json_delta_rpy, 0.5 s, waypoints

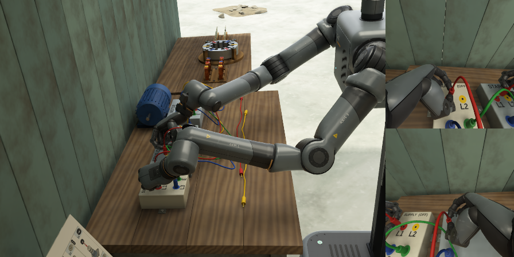R 713 158 95, 1 65 -76, 96 -21 -16, 0, tips 15 34 108, 25 57 110, 6 46 62, -14 44 56. L 713 314 88, 6 -67 -74, -97 -21 12, 1, tips 17 -33 108, 25 -55 110, 6 -45 63, -14 -43 56. Base. Camera 405 1353 814, 15 -87 -47, -99 -12 -10

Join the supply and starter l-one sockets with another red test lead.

{"right": {"position": {"x": -0.6, "y": 0.8, "z": -9.0}, "rotation": {"roll": 0.6, "pitch": 0.9, "yaw": 0.0}, "grip": 0.01, "thumb": {"thumb_x": 3.6, "thumb_y": 12.7, "thumb_z": -5.8}, "index": {"index_x": -1.0, "index_y": -13.1, "index_z": -8.2}, "middle": {"middle_x": 0.0, "middle_y": 0.0, "middle_z": -0.1}, "ring": {"ring_x": 0.0, "ring_y": 0.0, "ring_z": 0.1}}, "left": {"position": {"x": 0.9, "y": -0.2, "z": -9.0}, "rotation": {"roll": -2.2, "pitch": -1.7, "yaw": -0.1}, "grip": 0.00, "thumb": {"thumb_x": 4.2, "thumb_y": -13.9, "thumb_z": -7.3}, "index": {"index_x": -1.0, "index_y": 12.1, "index_z": -7.9}, "middle": {"middle_x": 0.0, "middle_y": 0.0, "middle_z": 0.1}, "ring": {"ring_x": 0.1, "ring_y": -0.6, "ring_z": 0.2}}, "base": {"forward": 0.1, "left": 0.0, "turn_left": 0.0}}
